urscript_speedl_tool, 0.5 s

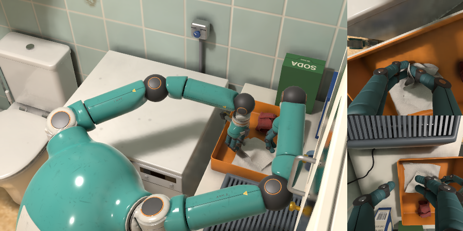R 325 1160 939, 0 100 -1, -93 0 38, 42, tips 0 -30 146, 12 29 146, -12 29 147. L 190 1286 1061, -5 100 6, 72 0 69, 0, tips 0 17 143, 12 1 146, -12 0 145. Base. Camera 2181, -2 72 69, 100 3 0

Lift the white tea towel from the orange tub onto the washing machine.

speedl(in_tool([0.000, 0.000, 0.000, 0.00, 0.00, 0.00]), a=5) # right
rq_move(170) # right
set_thumb([0.000, 0.000, 0.000]) # right
set_index([0.000, 0.000, 0.000]) # right
set_middle([0.000, 0.000, 0.000]) # right
speedl(in_tool([0.010, 0.041, -0.072, 0.02, -0.09, -0.20]), a=5) # left
rq_move(254) # left
set_thumb([0.000, 0.000, 0.000]) # left
set_index([0.000, 0.000, 0.000]) # left
set_middle([0.000, 0.001, 0.002]) # left
set_base([0.000, 0.000, 0.000])
